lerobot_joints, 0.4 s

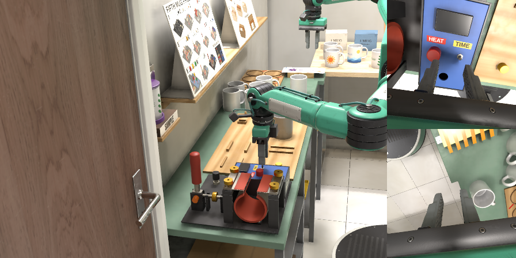R joints 143 63 -125 120 115 -91 -35, 454 -328 285, 0 -1 -100, 100 -8 0, 28. L joints 99 83 -99 116 91 -89 39, 461 460 121, 0 0 -100, 9 -100 0, 40. Torso joints 568. Base. Camera 69 1851 849, 38 -84 -39, -92 -38 -7
{"right_j1.pos": 142.9, "right_j2.pos": 62.8, "right_j3.pos": -125.3, "right_j4.pos": 119.7, "right_j5.pos": 115.1, "right_j6.pos": -91.3, "right_j7.pos": -35.3, "right_grip.pos": 25, "left_j1.pos": 99.0, "left_j2.pos": 82.9, "left_j3.pos": -99.3, "left_j4.pos": 116.2, "left_j5.pos": 90.7, "left_j6.pos": -89.3, "left_j7.pos": 38.6, "left_grip.pos": 36, "t1.pos": 568.2, "forward.pos": 0.0, "left.pos": 0.0, "turn_left.pos": 0.0}

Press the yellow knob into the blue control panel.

{"right_j1.pos": 143.1, "right_j2.pos": 62.8, "right_j3.pos": -125.2, "right_j4.pos": 119.6, "right_j5.pos": 115.3, "right_j6.pos": -91.5, "right_j7.pos": -35.4, "right_grip.pos": 25, "left_j1.pos": 100.2, "left_j2.pos": 73.0, "left_j3.pos": -106.2, "left_j4.pos": 125.2, "left_j5.pos": 88.9, "left_j6.pos": -83.2, "left_j7.pos": 57.0, "left_grip.pos": 36, "t1.pos": 566.1, "forward.pos": 0.0, "left.pos": 0.1, "turn_left.pos": 0.0}
